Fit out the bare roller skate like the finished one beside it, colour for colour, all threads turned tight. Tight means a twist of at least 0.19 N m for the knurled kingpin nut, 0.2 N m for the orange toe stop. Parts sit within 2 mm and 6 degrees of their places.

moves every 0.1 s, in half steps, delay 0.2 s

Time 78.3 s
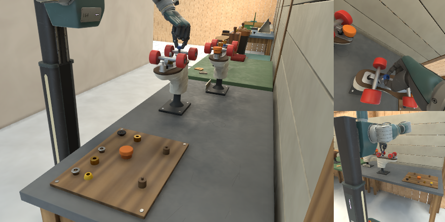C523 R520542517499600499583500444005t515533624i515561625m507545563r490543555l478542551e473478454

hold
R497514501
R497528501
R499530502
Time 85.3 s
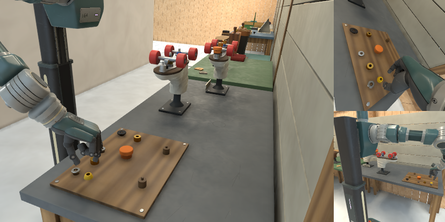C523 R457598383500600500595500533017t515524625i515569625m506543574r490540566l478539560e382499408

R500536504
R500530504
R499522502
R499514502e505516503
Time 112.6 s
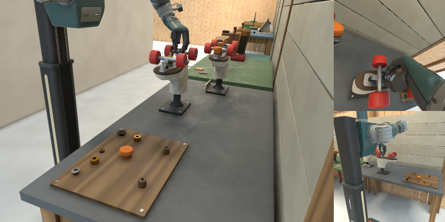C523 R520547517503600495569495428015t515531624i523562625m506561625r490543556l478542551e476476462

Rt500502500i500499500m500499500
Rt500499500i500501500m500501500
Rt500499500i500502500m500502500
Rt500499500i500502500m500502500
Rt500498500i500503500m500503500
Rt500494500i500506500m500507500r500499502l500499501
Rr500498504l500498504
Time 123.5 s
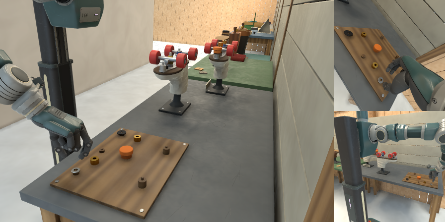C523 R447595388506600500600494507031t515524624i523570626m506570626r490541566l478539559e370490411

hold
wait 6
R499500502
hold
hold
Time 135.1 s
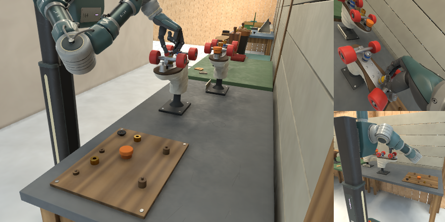C523 R510543493504600501600496506016t515530624i523560625m506562625r490543556l478542551e440538434

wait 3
R499500502
hold
hold
R498500504
hold
R497502505
hold
hold
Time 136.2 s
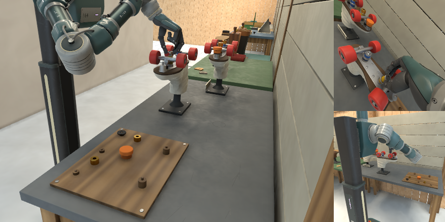C523 R510543493504600501600496506016t515530624i523560625m506562625r490543556l478542551e440538434

Rt500509498i500496499m499496499
hold
hold
Rt501507498i499497499
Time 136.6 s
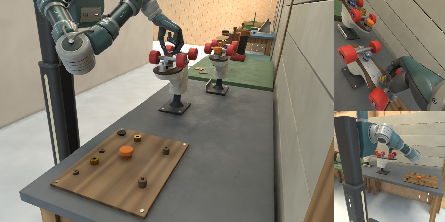C523 R510544493504600501600496506015t515531624i524560625m506562625r490543556l478542551e440538434

hold
hold
hold
R499502502
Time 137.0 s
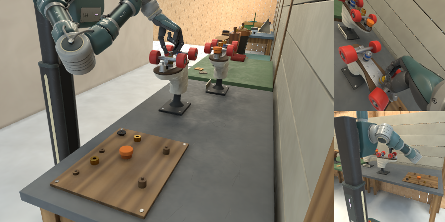C523 R510544493504600501600496507015t515531624i524560625m505562625r490543556l478542551e440538434

hold
hold
hold
hold
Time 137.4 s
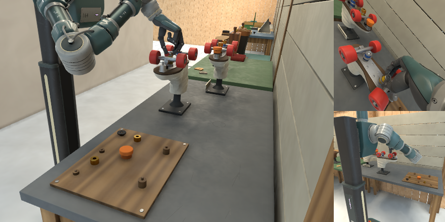C523 R510544493504600501600496507015t515531624i524560625m505562625r490543556l478542551e440538434

hold
hold
R499498502
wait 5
R498502504
R498504504
R498508504
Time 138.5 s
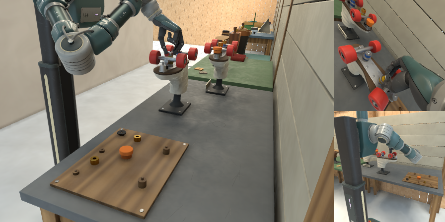C523 R510544493504600501600496506015t515531624i524560625m505562625r490543556l478542551e440538434

R499508502
R499510502
R499508502t499507499
R498506504
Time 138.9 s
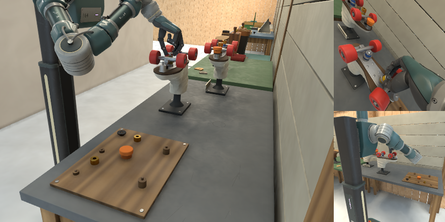C523 R510545493504600501600496507015t515531624i524560625m505562625r490543556l478542551e439539434

hold
hold
hold
Rt500504499i500499499m500498499
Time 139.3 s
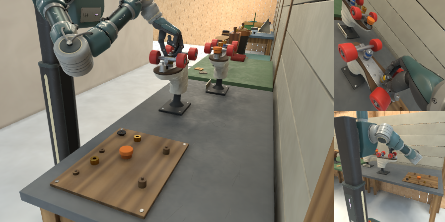C523 R510546493504600501600496506015t514530624i524560625m505562625r490543556l478542551e439540434

Rt501500500i500500501m500499500
Rt500499500i500501500m500501500
Rt500498500i500502500m500502500
Rt500498500m500503500
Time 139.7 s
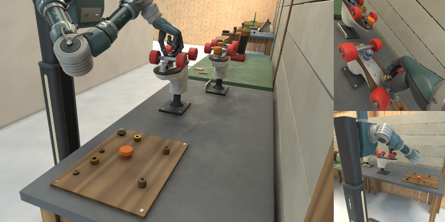C523 R510546493504600501600496506017t514530624i524561626m505563625r490543556l478542551e439540434

Rt500497500i500503500m500503500
Rt500494500i500508500m500506500r500498504l500499503
Rr500499503
Ri500506500m501504500r500498507l501498506
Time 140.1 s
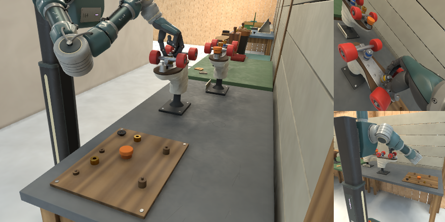C523 R510546493504600501600496506023t514527624i524564625m505566625r490543556l478542551e439540434

Rt501499500r500499504l500499503
Rr500500504l500500503
Rr500500502l500500502
Rr500500502
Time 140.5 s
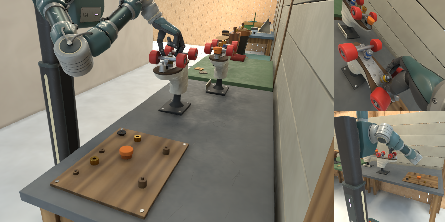C523 R510546493504600501600496507033t515522624i524571625m506571625r490541563l478540557e439540434

Rr500500502
Rr500500502l501500501
Rr500499501
R497490501r500499501
R497474501l500499501
R494456490500494500500
R486444475500486500500
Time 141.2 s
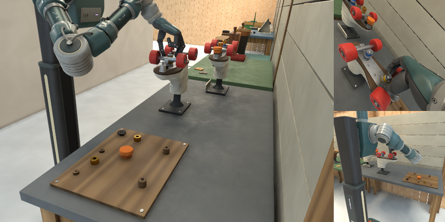C523 R510545493504600501600496507033t515522624i524571625m506571625r490540566l479540559e439539434

R474446447499478502500
R463462424498468504500
R458482408498460504500
R457500402498456504500
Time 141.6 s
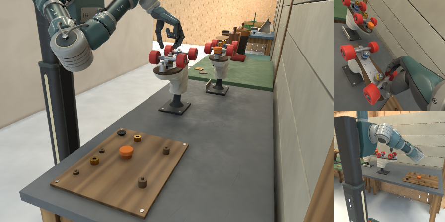C523 R506535485503600501598497518033t515523624i524571625m506571625r490540566l478539560e434532426

R458520408496458503500
R462542414496458503500
R468566429497460501500
R473582440499464502500
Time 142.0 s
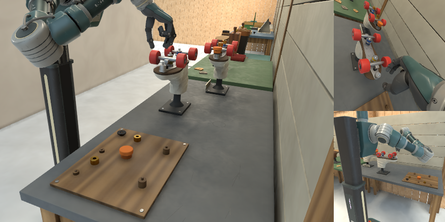C523 R498537466501600500589499545033t515523624i524571625m506571625r490540566l478539560e414529416

R477592449498468499500
R478594452498470499500
R477596454498470499500
R479596455499470502500
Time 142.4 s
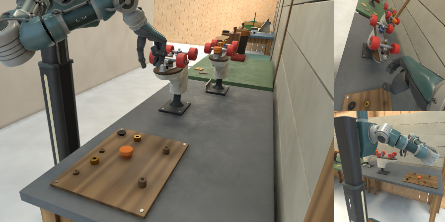C523 R492553453500600500575499566033t515523624i524571625m506571625r490540566l478539560e400530415

R480596453497470501500
R480596453498468499500
R478594457498470499500
R480588460500472500500
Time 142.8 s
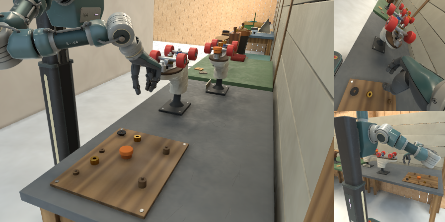C523 R487575442500600500558500582033t515523624i524571625m506571625r490540566l478539560e395533417

R485576469498478499500
R491560482498486499500
R494542494
R498524499
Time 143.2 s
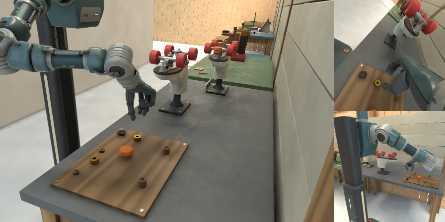C523 R484590436500600500545499589033t515523624i524571625m506571625r490540566l478539560e396537419

R499512502
hold
hold
hold
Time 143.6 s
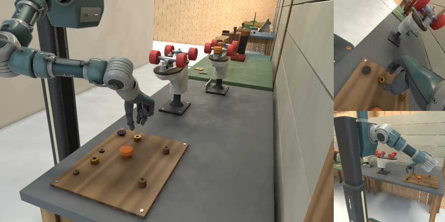C523 R484595435500600500544500590033t515523624i524571625m506571625r490540566l478539560e396539420

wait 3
R499512502
R502524501
R501536503
R501536503
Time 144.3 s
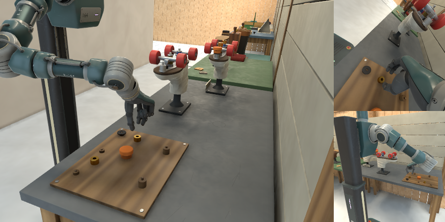C523 R484597435500600500544500590033t515523624i524571625m506571625r490540566l478539560e397540421

R499536502
R499528502
R497520501
R499512502
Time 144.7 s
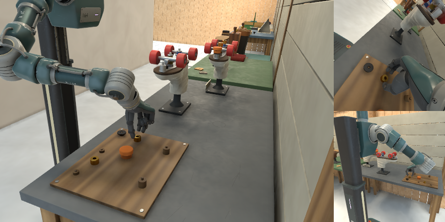C523 R484604435500600500544500590033t515523624i524571625m506571625r490540566l478539560e398542423

R499506502
hold
hold
Rt500503500i500497500m500497500
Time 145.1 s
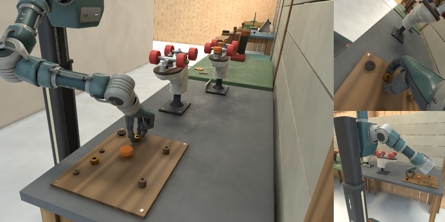C523 R484606435500600500544500590033t515523624i524571625m506571625r490540566l478539560e398543423

Rt500505500i500495500m500495500
Rt500505500m500495500
Rt500505500i500495500m500495500
Rt500505500i500495500m500495500
Rt500503499i500498499m500498499
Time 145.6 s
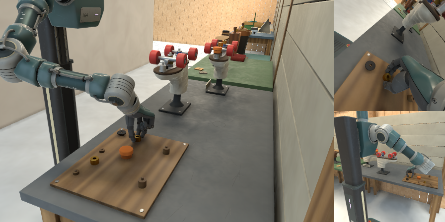C523 R484606435500600500544500590023t515528624i524566625m506566625r490540566l478539560e398543423

Rt501519494i499492497m499491496r500500498l500501498
Rt503533486i497485495m499485493r500500497l501500497
Rt504535484i497483494m499483492l501501497
R498494504t504534484i497482494m499481492r500500497l501501497
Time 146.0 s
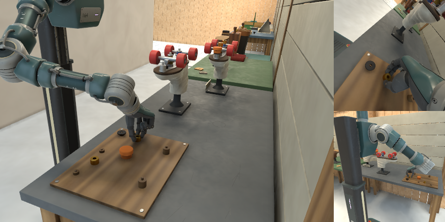C523 R484606435500600500544500590016t515532624i524563625m506564625r490540564l478539558e398543423

R498488504t504532485r500500497
R499480502t504530487i498484494m500483492l500500498
R499474502t503525490i498486495m501487494r500500497l500500498
R501456503t502521492i498489496m501489495l500500498
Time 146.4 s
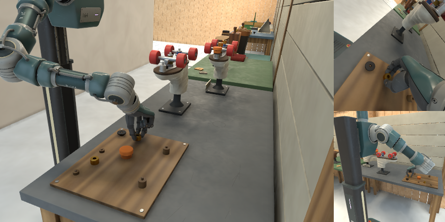C523 R484605435500600500544500590015t515532624i524563625m505563625r490540561l479540555e398542423

R501438507500498500500t502517494i498492497m500491496r500501497l500501498
R505416516500496500500t501513496i499493498m500492497l500501498
R509402530499492502500t501512496i499494498m500493497r500501498
R514394537500490500500t501513496i499493498m500492497
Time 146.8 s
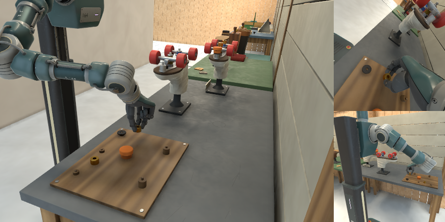C523 R485593436500600500543500590016t515531624i524563625m506563625r490541558l478541552e397539420

R514392541502488501500t501515496i498492498r499501499l500501499
R514392541502488501500t502520493i498490497m500489495
R514392541500488500500t503522492i498489497m500488495r499501499
R514394541500488500500r500502499
